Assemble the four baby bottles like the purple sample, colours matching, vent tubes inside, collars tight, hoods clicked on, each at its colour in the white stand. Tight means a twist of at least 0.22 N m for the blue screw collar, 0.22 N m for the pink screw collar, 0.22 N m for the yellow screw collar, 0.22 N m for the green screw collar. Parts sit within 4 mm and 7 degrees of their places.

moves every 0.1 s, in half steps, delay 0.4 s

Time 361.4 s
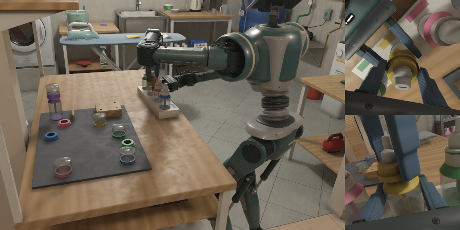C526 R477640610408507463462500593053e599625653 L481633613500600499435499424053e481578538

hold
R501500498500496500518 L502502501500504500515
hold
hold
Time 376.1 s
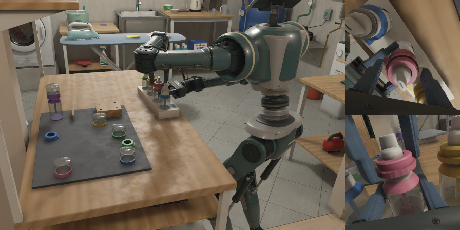C526 R485640591408507462462500593053e603633647 L489632594500600500411500545058e480579519

L500502500
L500504500500524500500
L500504500500568500500
L500504500500600500500e499492502
L500504500500612500500
L500504500499614502500
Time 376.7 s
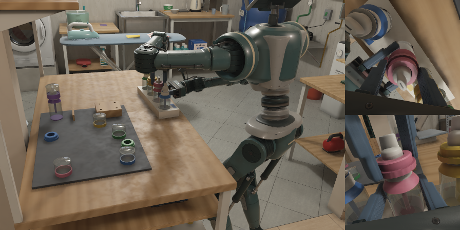C526 R485640591408507462462500593053e603633647 L489632594500600500412500547052e480579519

L500504500499614502500
L500504500499614502500
L500504500500614500500
L500504500500614500500
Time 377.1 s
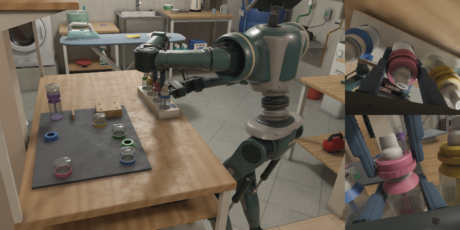C526 R485640591408507462462500593053e603633648 L489632594501600500454500589052e480578519

L500504500500616500500e500496500
L500504500499616502500
L500504500499614502500
L500504500500612500500
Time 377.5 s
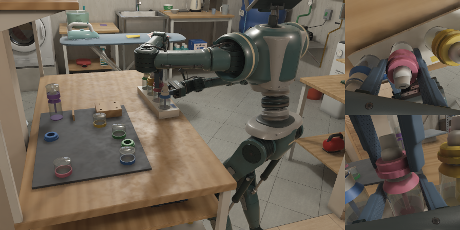C526 R485640591408507462462500593053e603633648 L489632594500600500533500595052e480579519

L500504500500614500500
L500504500499612502500
L500504500501614503500e500496500
L498504499501614503500
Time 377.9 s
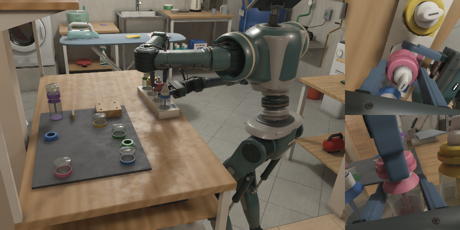C526 R485640591408507462462500593053e603633647 L489632594500600500592500540052e480578519

L498504499499614502500
L498504499499612502500
L498504499501614503500
L498504499502614501500e500494500
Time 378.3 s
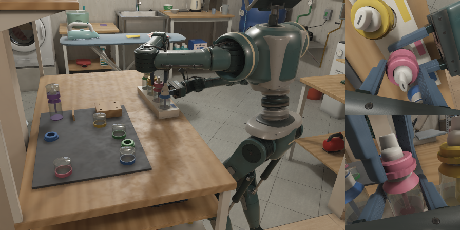C526 R485640591408507462462500593053e603633647 L489632594501600500592499461052e480578519

R500500500 L500504500502612501500
L499504502501612503500
L499504502502614501500
L499504502502614501500
